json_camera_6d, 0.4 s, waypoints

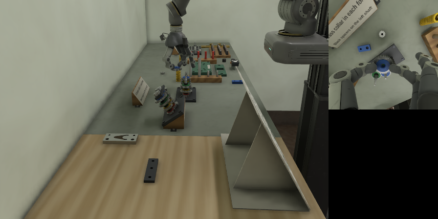R 60 -212 1581, 2 92 39, 71 -28 64, 29, tips 0 -28 158, 30 95 176, 0 24 160, -30 96 176. Base. Camera 552, -3 -92 -38
{"arm": {"position": [0.060, -0.212, 1.581], "rotation": [-0.702, -0.265, 0.661, 0.712, -0.281, 0.643], "gripper": 0.029, "thumb": [0.000, -0.028, 0.158], "index": [0.030, 0.095, 0.176], "middle": [0.000, 0.024, 0.160], "ring": [-0.030, 0.096, 0.176]}, "base": [0.000, 0.000, 0.000]}

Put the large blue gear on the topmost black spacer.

{"arm": {"position": [0.094, -0.198, 1.518], "rotation": [-0.540, -0.311, 0.782, 0.841, -0.226, 0.491], "gripper": 0.015, "thumb": [0.000, -0.022, 0.155], "index": [0.030, 0.096, 0.176], "middle": [0.000, 0.015, 0.156], "ring": [-0.030, 0.095, 0.176]}, "base": [0.000, 0.000, 0.001]}
